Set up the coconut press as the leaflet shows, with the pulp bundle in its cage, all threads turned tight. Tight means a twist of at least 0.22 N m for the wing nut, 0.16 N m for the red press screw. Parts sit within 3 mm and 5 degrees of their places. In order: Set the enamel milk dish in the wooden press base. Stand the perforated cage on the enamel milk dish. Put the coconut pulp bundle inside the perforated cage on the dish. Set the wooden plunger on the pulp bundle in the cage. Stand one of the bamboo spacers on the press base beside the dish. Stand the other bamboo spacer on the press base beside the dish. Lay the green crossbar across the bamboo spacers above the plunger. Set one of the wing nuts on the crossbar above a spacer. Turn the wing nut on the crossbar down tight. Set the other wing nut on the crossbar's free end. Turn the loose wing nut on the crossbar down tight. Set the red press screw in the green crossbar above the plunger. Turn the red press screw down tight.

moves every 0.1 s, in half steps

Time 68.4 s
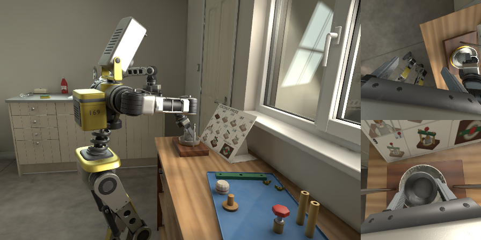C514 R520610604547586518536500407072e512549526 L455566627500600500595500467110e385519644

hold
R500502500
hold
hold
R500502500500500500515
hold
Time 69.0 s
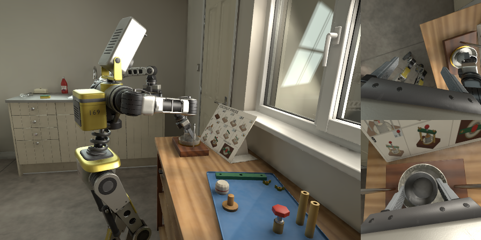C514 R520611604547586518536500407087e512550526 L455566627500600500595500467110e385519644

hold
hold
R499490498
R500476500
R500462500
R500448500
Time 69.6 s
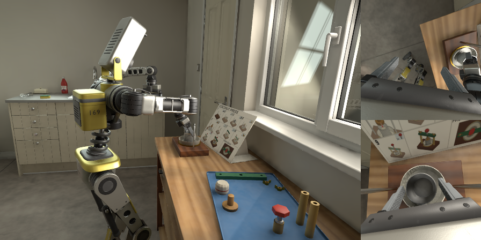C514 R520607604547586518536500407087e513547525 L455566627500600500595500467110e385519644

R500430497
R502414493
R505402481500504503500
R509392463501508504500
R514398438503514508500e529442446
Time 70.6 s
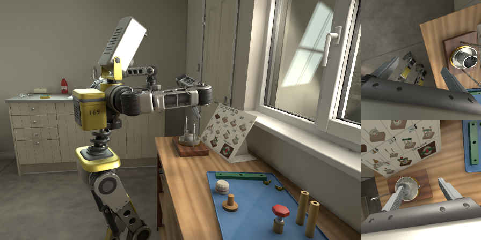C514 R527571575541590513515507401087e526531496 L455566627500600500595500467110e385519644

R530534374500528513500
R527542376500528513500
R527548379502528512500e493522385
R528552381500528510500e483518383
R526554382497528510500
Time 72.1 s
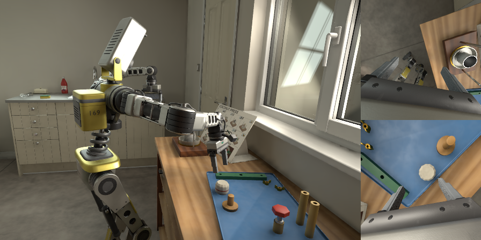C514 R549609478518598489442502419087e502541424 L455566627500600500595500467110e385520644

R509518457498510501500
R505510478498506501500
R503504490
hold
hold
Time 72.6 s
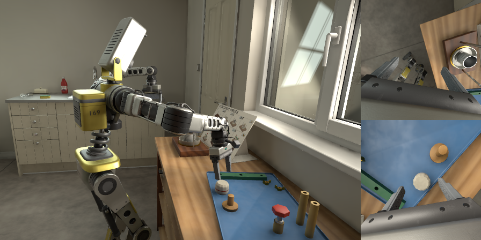C514 R550612472516598487438500422087e500540423 L455566627500600500595500467110e385520644

hold
hold
R500512503502500499492
R498524501
R498538501
R500546500
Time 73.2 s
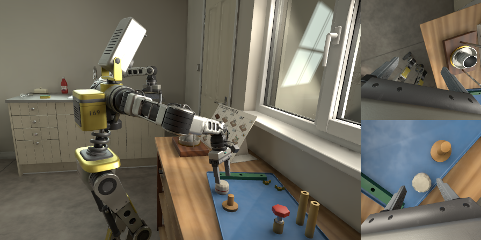C514 R550618472517598488438501422079e500541423 L455566627500600500595500467110e385520644

R500540500
R500528500
hold
R500504500
hold
hold
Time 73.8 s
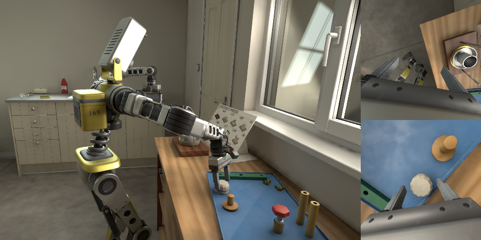C514 R550623472517598488438501422079e502542425 L455566627500600500595500467110e385520644

R500500500500500500497
hold
R500500500500500500497
hold
R500500500500500500497
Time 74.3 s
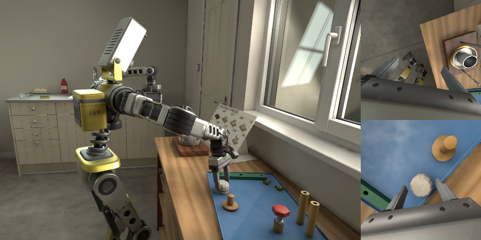C514 R550623472517598488438501422069e502542425 L455566627500600500595500467110e385520644

hold
R500500500500500500497
hold
R500500500500500500497
hold
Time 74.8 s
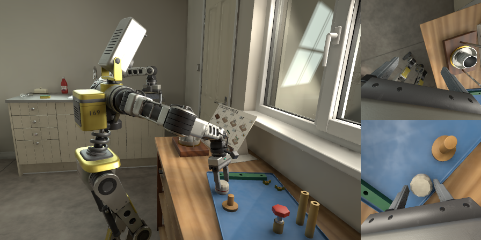C514 R550623472517598488438501422063e502542425 L455566627500600500595500467110e385520644

R500500500500500500497
hold
R500500500500500500497
hold
R500500500500500500497
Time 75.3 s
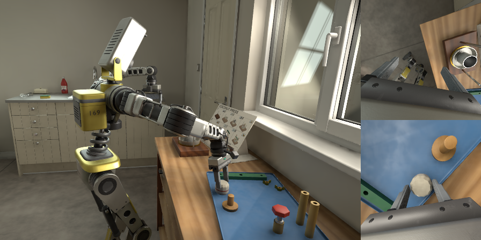C514 R550623472517598487438501422055e502542425 L455566627500600500595500467110e385520644

hold
R500500500500500500497
hold
R500496500
R501484502
R502470509
R506462533498494501500
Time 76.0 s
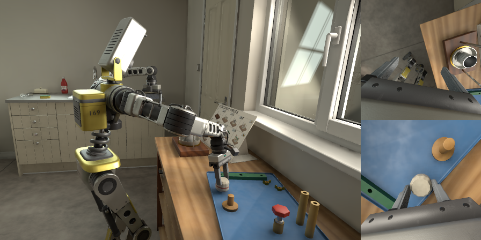C514 R550619474517598487438501422054e501542424 L455566627500600500595500467110e385520644

R513458564500486503500
R519460595501480502500e553502550
R522464618501476502500e564506574
R525468628500472503500e567508587
R523476632501472504500
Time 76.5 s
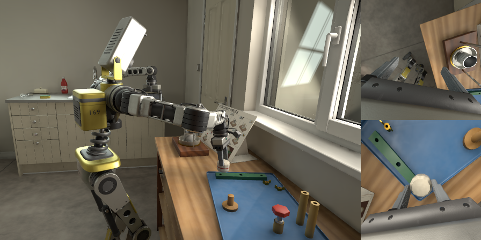C514 R556609502516598491456499410054e515544440 L455566627500600500595500467110e385519644

R526474633501472502500
R523476632501472502500
R521476632503470500500
R513476632503470500500
R503472633502468499500e518490613
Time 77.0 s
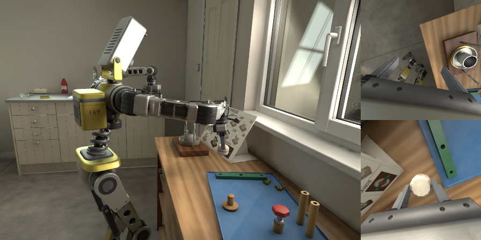C514 R561603538516599497482500402054e527545469 L455566627500600500595500467110e385519644

R492470631502466499500e510484612
R478470630502464499500
R463470627502462499500
R447468619502462499500
R433468612502462499500
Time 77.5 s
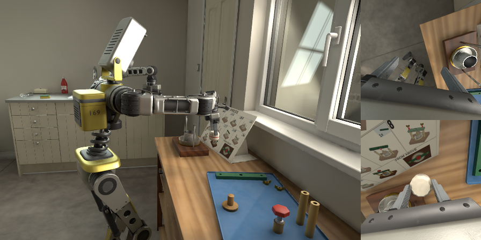C514 R551595572517599503516500401054e526542498 L455566627500600500595500467110e385520644

R420468605503460498500e479482576
R411468597503460498500e476480570
R404474589500462497500e471486566
R405478583500464497500e467492567
R418492573502468496500e468496559
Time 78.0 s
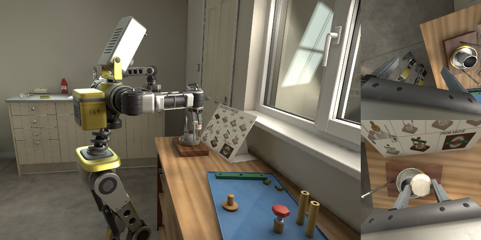C514 R527588597517598510550500413054e518538518 L455566627500600500595500467110e385519644

R435504559502474496500e471502546
R459516535502484499500e482506532
R478520517500492500500
R492514506
hold
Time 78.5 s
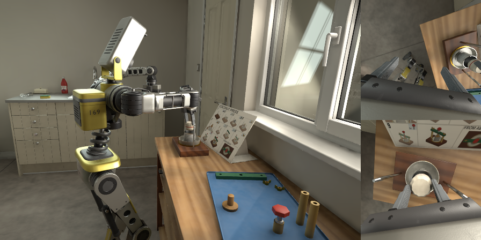C514 R519591604517598512559500419054e513539525 L455566627500600500595500467110e385519644

hold
hold
hold
R503512500501500502500
R503524500
R502528499
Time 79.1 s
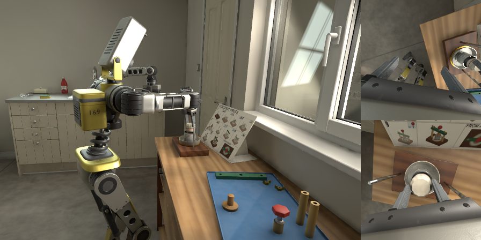C514 R519595604516598513559501419054e514541525 L455566627500600500595500467110e385519644

R500526500
R500530500
R498536501
R498534501
R500524500
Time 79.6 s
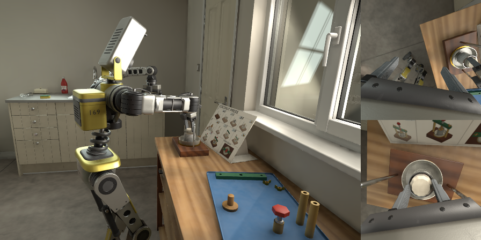C514 R519602604516598513559501419054e513545525 L455566627500600500595500467110e385519644

hold
R500502500
hold
hold
R500500500500500500521
hold
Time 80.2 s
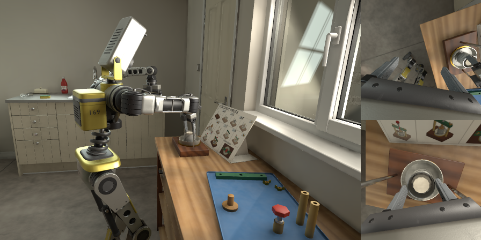C514 R519604604516598513559501419072e513546525 L455566627500600500595500467110e385519644

hold
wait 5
R500500500500500500460
R500500500500500500460
R500500500500500500460
R500500500500500500465
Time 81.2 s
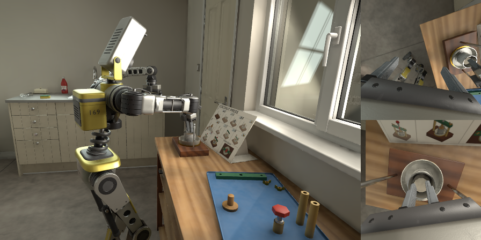C514 R519604604516598513559501419024e513546525 L455566627500600500595500467110e385519644

hold
hold
R497506500
R492516496
R490524497
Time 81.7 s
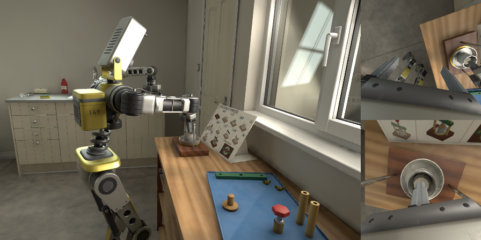C514 R518606604516598513559501419000e513547525 L455566627500600500595500467110e385519644

R496524498
R500516500
R504506502
R507504502
R510504503
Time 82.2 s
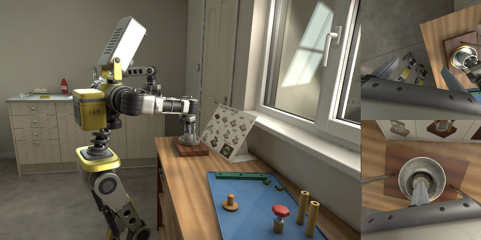C514 R518609604516598513559501419000e513549525 L455566627500600500595500467110e385519644

R510504503
hold
hold
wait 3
R499504498
R498504497
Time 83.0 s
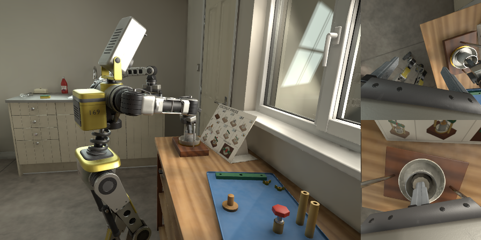C514 R519609604516598513559501419000e513549525 L455566627500600500595500467110e385519644

R493504495
R493504495
hold
hold
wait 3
R500506500
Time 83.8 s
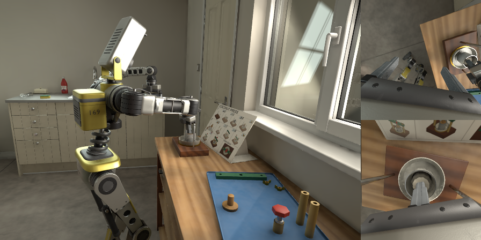C514 R518608603517598513559501419000e513549524 L455566627500600500595500467110e385519644

R502506503
R504506505
R502504503
R501504502
hold
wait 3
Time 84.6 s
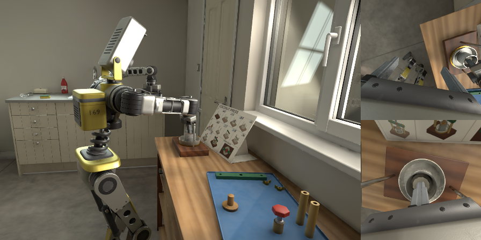C514 R519609604516598513559501419000e512549525 L455566627500600500595500467110e385519644

R497504500
R496504498
R493504495
R495504494
hold
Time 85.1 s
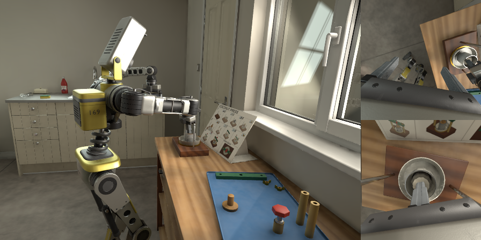C514 R518608603517598513559501419000e513549524 L455566627500600500595500467110e385519644

hold
hold
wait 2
R500506500
R502506503
R504506505
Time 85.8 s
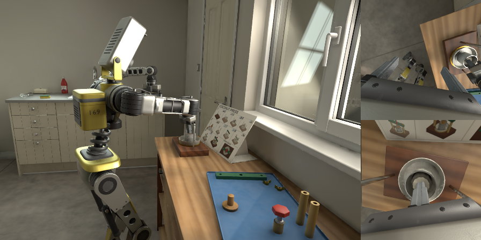C514 R519609604517598513559501419000e513549525 L455566627500600500595500467110e385519644

R504504505
hold
hold
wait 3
R501488502501500502540
R500470500503500500540e508478497
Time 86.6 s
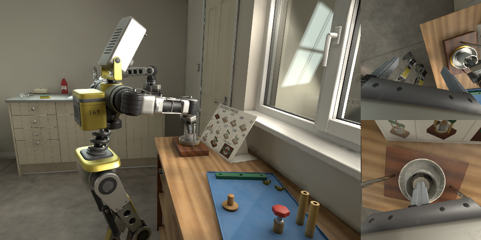C514 R519608604516598513559501419006e513549525 L455566627500600500595500467110e385519644

R500448500502500499540
R502434496
R507410487498504501500
R514398469498510501500
R527406440500518503500
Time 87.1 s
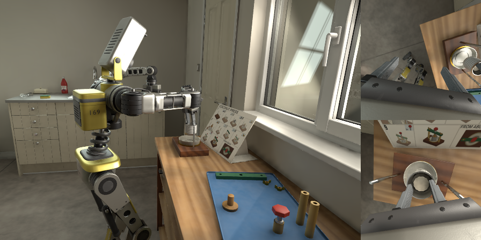C514 R521588601516598512556501417043e516538522 L455566627500600500595500467110e385519644

R540430415500526503500
R549460395498534504500e541478411
R553488384497538502500e538492400
R554512372494538502500e532504393
R550526371495538504500
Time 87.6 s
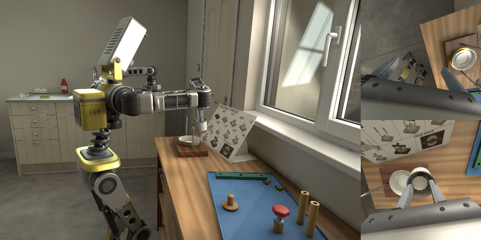C514 R533579573517598507529501404043e526534498 L455566627500600500595500467110e385520644

R550528376497538502500
R547528379497538502500
R541530375497538502500
R537528373496538501500e491508395
R533528374497536500500e482502397
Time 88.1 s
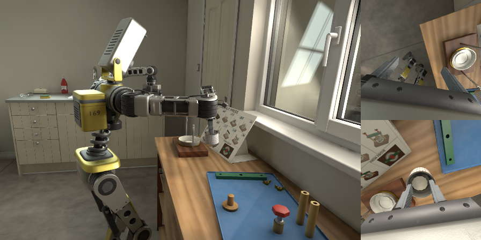C514 R545587540516599499494500400043e527539469 L455566627500600500595500467110e385520644

R528526375497536500500
R523528372496536498500
R520526371498536497500
R516526369498534497500
R512524370498534497500
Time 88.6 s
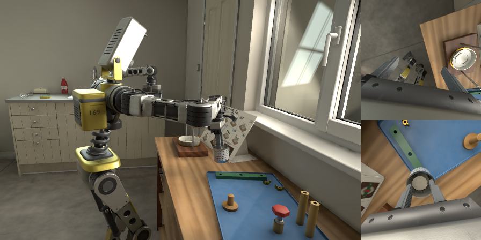C514 R552595505516598492461498408043e517541442 L455566627500600500595500467110e385519644

R508524371498534497500
R506524370498534497500
R503526369496534495500
R502528371496534495500
R501530376496532495500
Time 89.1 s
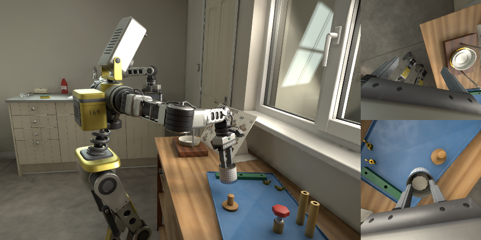C514 R553602470515598484434498425043e499539423 L455566627500600500595500467110e385519644

R503534382498530494500
R502538399499524496500
R502536422498520497500
R501532453498512497500
R500526477499506498500
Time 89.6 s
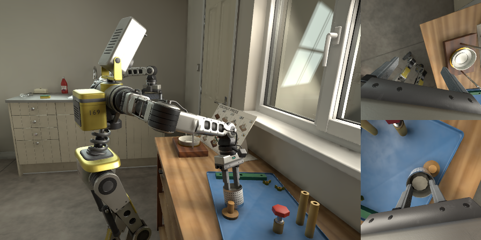C514 R554612446516597480420500440043e490537416 L455566627500600500595500467110e385519644

R500514490
hold
R498514494
hold
hold
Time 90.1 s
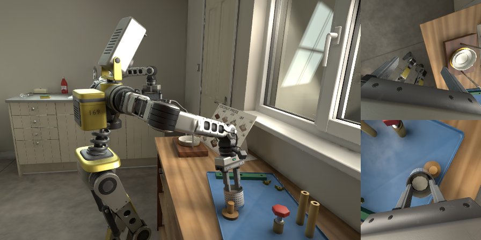C514 R554612445516597480420501441043e490537416 L454566627500600500595500467110e385519644

R493512475e487504493 Le500500500
R488512453e473502486
R483520434
R483530434
R484554451
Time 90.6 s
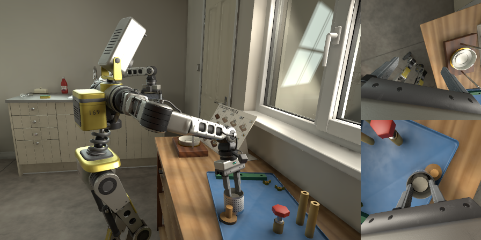C514 R553612437518597481420503440042e484536413 L454566627500600500595500467110e385519644

R487578467
R483588472
R485580471
R484576474
R507510492501500502500
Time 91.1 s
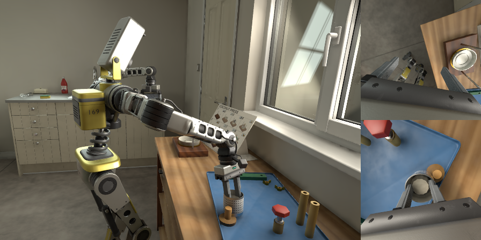C514 R553617436518596480420502440041e486536414 L453567628501600500595499467110e385519644

hold
hold
R497510500
R498510501 L500500500
R498504501
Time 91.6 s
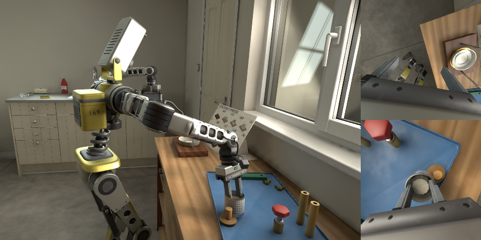C514 R554616435517596480420502441042e486537414 L454566627500600500595500467110e385520644

R497490500502502499500
R495478494498514501500
R492472483493530501500 L502500499
R486482476487548500500
R481498467480566501500
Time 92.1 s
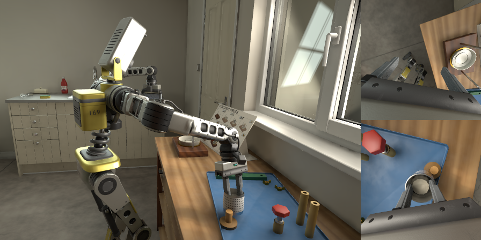C514 R552612432512595472409499459043e486536414 L455566627500600500595500467110e385519644

R479508463476572499500
R478510466476564496500
R483506472478552495500 L498502501
R488504482483536495500
R495502491489520496500
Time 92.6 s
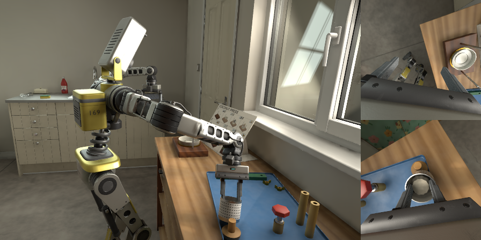C514 R548614424495588453400499509043e492538418 L455566627500600500595500467110e385519644

R498502497496508498500
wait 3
R500498500
hold
hold
R499492486500506500500
